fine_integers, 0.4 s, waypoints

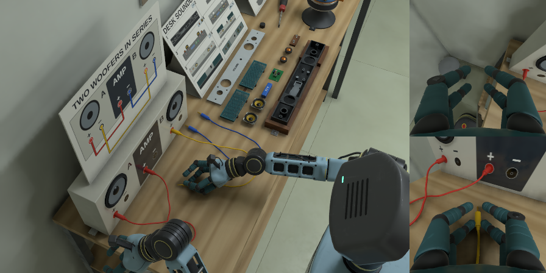R 547 -210 30, 76 48 -44, 53 -85 0, 14, tips 19 -15 131, 19 15 131, -19 12 131, -19 -12 131. L 533 153 197, 61 28 -74, 42 -91 0, 22, tips 19 19 131, 19 -20 131, -19 -19 131, -19 19 131. Base. Camera 142 387 1266, 29 -50 -81, -87 -49 -1
54683,-21042,3043,-23502,-6717,-14630,1422,1858,-1519,13075,1857,1523,13092,-1857,1234,13078,-1857,-1174,13072,53308,15292,19740,-27287,-6031,-10494,2229,1857,1897,13115,1857,-1952,13084,-1857,-1940,13062,-1857,1943,13100,0,0,0

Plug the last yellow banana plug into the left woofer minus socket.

54602,-20997,4312,-23500,-6712,-14629,1463,1858,-1541,13082,1857,1560,13104,-1857,-366,12378,-1857,426,12372,53299,15295,19731,-27285,-6028,-10489,2174,1856,1976,13111,1857,-1924,13084,-1857,-1973,13059,-1857,1958,13102,13,3,2
